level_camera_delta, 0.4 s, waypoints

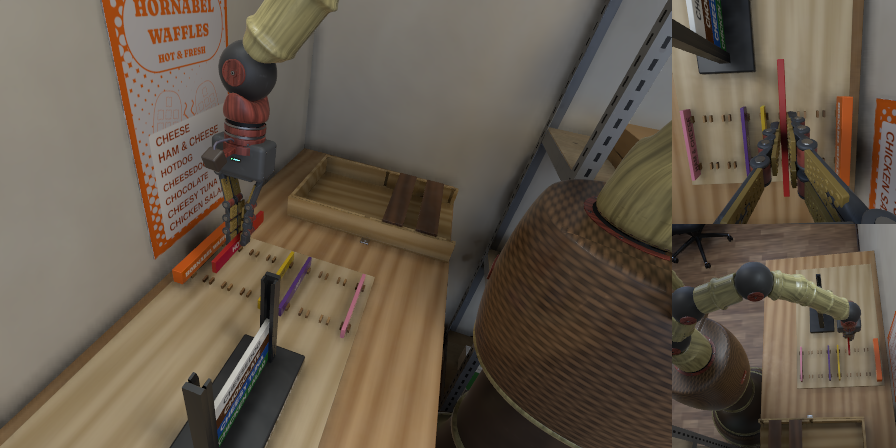R -120 408 522, -4 99 -10, -95 0 30, 7. Camera 574, 8 57 82, 99 -13 0

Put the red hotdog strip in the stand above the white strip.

R529423372499500499493
